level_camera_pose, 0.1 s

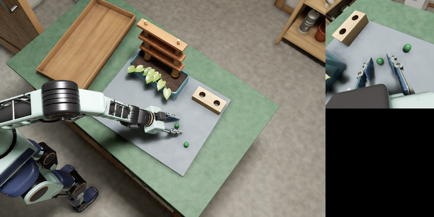R 62 1233 429, 64 76 13, 20 0 -98, 48. Base. Camera 1276, 0 93 38, 100 0 0
R515808357564576513520500402048 B500500500

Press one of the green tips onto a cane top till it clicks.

hold
